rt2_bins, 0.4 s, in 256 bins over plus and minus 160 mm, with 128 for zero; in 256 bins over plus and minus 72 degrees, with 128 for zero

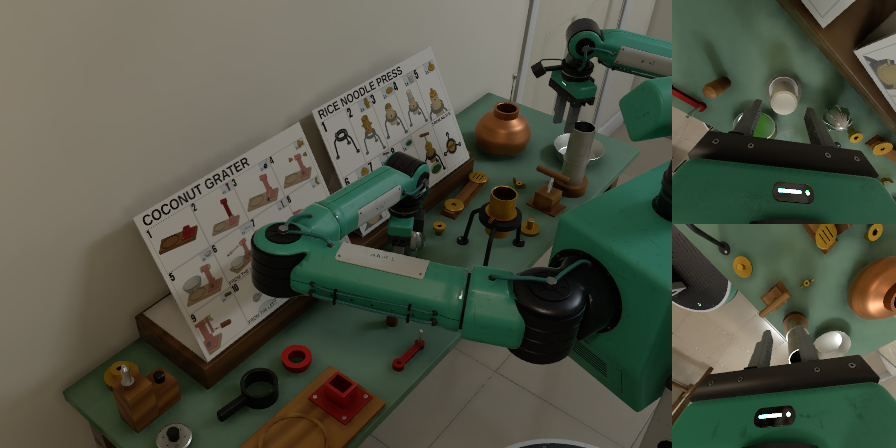R 544 -347 224, 1 1 -100, 97 -25 1, 35. L 512 150 89, 1 -1 -100, 71 -70 1, 64. Base. Camera -373 916 1111, 64 -44 -63, -56 -83 0

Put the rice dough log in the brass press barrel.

0 128 128 128 128 128 128 174 129 129 104 129 128 128 108 128 128 128
